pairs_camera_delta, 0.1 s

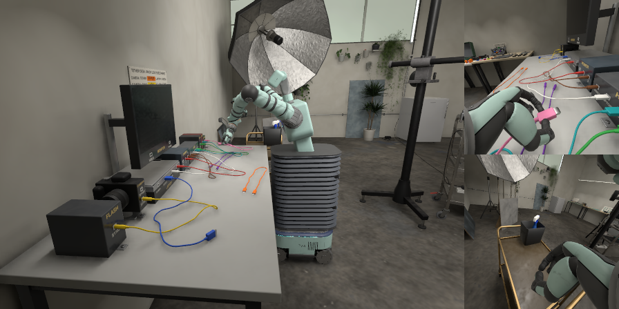R 82 -312 2125, -23 72 66, 87 -15 47, 0, tips 14 32 91, 16 47 91, 5 37 62. L -64 -56 1480, -55 83 4, -31 -24 92, 5, tips 15 -26 90, 17 -51 92, 6 -38 52. Base. Camera 423, -2 -96 -27

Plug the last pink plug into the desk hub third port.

R: position x=+0 y=+0 z=+0 thumb thumb_x=+0 thumb_y=+0 thumb_z=+0 index index_x=+0 index_y=+0 index_z=+0 middle middle_x=+0 middle_y=+0 middle_z=+0 | L: position x=-29 y=-1 z=+28 rotation rx=+0.6 ry=+9.4 rz=+1.4 grip=-5 thumb thumb_x=+3 thumb_y=-20 thumb_z=-11 index index_x=+3 index_y=+19 index_z=-13 middle middle_x=+0 middle_y=+0 middle_z=+0 | base forward=+0 left=+0 turn_left=+0.0
